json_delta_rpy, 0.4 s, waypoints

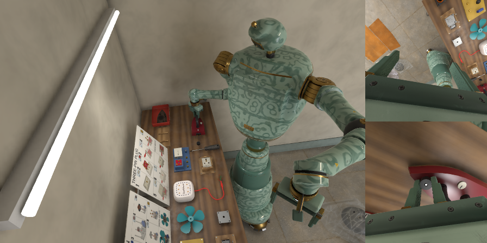R 34 -478 904, -1 0 -100, 13 99 0, 22. L 548 365 1314, 0 0 -100, 0 -100 0, 110. Base. Camera 969 378 2037, -50 -54 -68, -66 74 -11

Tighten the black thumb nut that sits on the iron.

{"right": {"position": {"x": 0.2, "y": 0.0, "z": 0.7}, "rotation": {"roll": 0.1, "pitch": 0.0, "yaw": -0.1}, "grip": 0.30}, "left": {"position": {"x": 0.0, "y": -1.0, "z": 0.4}}, "base": {"forward": -0.1, "left": 0.1, "turn_left": 0.0}}
